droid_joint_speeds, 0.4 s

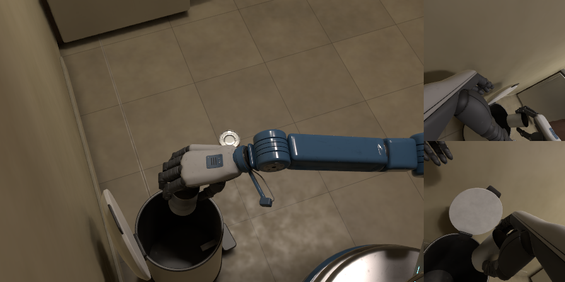R joints 5 18 -27 112 15 -48 4, 679 -49 482, 34 18 -92, 81 45 38, 69, tips 22 22 177, 30 112 178, 6 112 178, -17 107 173, -39 110 155. L joints -22 18 13 132 54 -54 61, 549 233 624, 34 -88 -33, -86 -43 27, 136, tips 21 15 175, 30 -148 177, 6 -149 178, -18 -150 173, -40 -147 146. Torso joints 112. Camera 395 388 1734, 20 -43 -88, -90 -43 0

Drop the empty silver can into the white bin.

[0.02, -0.21, -0.13, -0.49, -0.15, 0.37, -0.05, 0.60, 0.000, 0.000, 0.000, 0.000, 0.000, 0.000, 0.000, 0.000, 0.000, 0.000, 0.000, 0.000, 0.000, 0.000, 0.000, 0.00, 0.00, 0.00, 0.00, 0.00, 0.00, 0.00, 0.00, 0.000, 0.000, 0.000, 0.000, 0.000, 0.000, 0.000, 0.000, 0.000, 0.000, 0.000, 0.000, 0.000, 0.000, 0.000, 0.000]
